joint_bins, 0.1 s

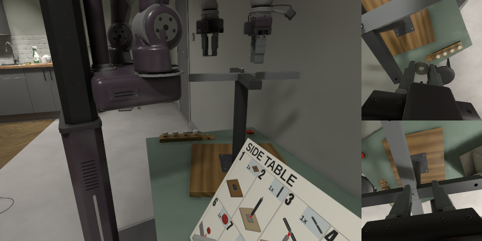R joints -2 6 22 102 1 51 -149, 410 -177 428, -2 1 -100, -50 -87 0, 43. L joints -28 5 17 107 0 51 -123, 362 31 447, 0 -1 -100, -50 86 -1, 29. Torso joints 717. Base. Camera -149 -752 478, 41 86 -32, 90 -44 -4

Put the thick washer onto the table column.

128 128 128 128 128 128 128 116 128 128 128 128 128 128 128 70 128 129 129 125
